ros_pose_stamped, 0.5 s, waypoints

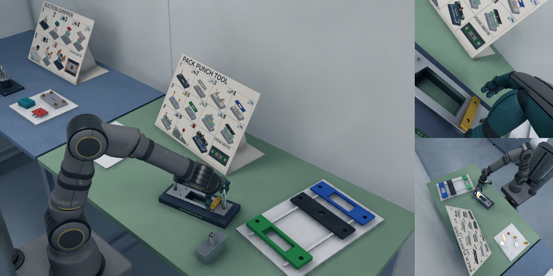R 473 -131 56, 5 7 -100, 99 16 6, 70, tips 12 -3 104, 19 80 105, 5 80 105. Base. Camera -328 -859 1013, 60 57 -56, 69 -73 -1
pose: {position: {x: 0.4734, y: -0.1314, z: 0.0561}, orientation: {x: -0.648, y: -0.761, z: -0.042, w: 0.003}}
gripper: {position: 0.0703}
thumb: {thumb_x: 0.0123, thumb_y: -0.0026, thumb_z: 0.1044}
index: {index_x: 0.0195, index_y: 0.0802, index_z: 0.1053}
middle: {middle_x: 0.0055, middle_y: 0.0804, middle_z: 0.1050}
base: {forward: 0.0000, left: 0.0000, turn_left: 0.000}

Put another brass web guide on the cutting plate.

pose: {position: {x: 0.4751, y: -0.1131, z: 0.1012}, orientation: {x: -0.631, y: -0.774, z: -0.052, w: -0.023}}
gripper: {position: 0.0749}
thumb: {thumb_x: 0.0123, thumb_y: -0.0046, thumb_z: 0.1044}
index: {index_x: 0.0205, index_y: 0.0832, index_z: 0.1053}
middle: {middle_x: 0.0055, middle_y: 0.0834, middle_z: 0.1050}
